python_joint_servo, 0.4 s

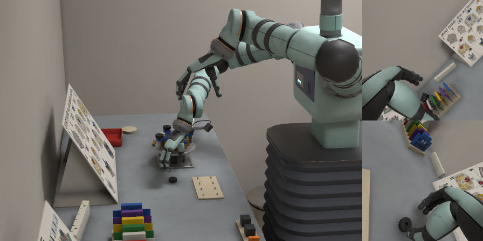R joints 59 49 -77 103 55 -50 55, 471 -90 60, 0 0 -100, 77 64 0, 38, tips 13 14 104, 18 64 105, 3 64 105. L joints 100 88 -70 126 110 -91 91, 437 240 404, 0 0 -100, -100 0 0, 81, tips 13 10 103, 18 -89 104, 3 -90 105. Torso joints 306. Base. Camera 646 1688 859, -11 -94 -34, -99 11 0
right.servo_j([1.029, 0.849, -1.351, 1.794, 0.961, -0.880, 0.961])
right.gripper.move(0.038)
right.move_thumb(0.013, 0.014, 0.104)
right.move_index(0.018, 0.064, 0.105)
right.move_middle(0.003, 0.064, 0.105)
left.servo_j([1.741, 1.544, -1.225, 2.203, 1.925, -1.596, 1.591])
left.gripper.move(0.081)
left.move_thumb(0.013, 0.010, 0.103)
left.move_index(0.018, -0.089, 0.104)
left.move_middle(0.003, -0.090, 0.105)
torso.move(0.306)
base.move(0.000, 0.000, 0.000)

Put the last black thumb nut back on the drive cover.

right.servo_j([1.005, 0.830, -1.355, 1.756, 0.932, -0.850, 0.944])
right.move_thumb(0.012, 0.014, 0.104)
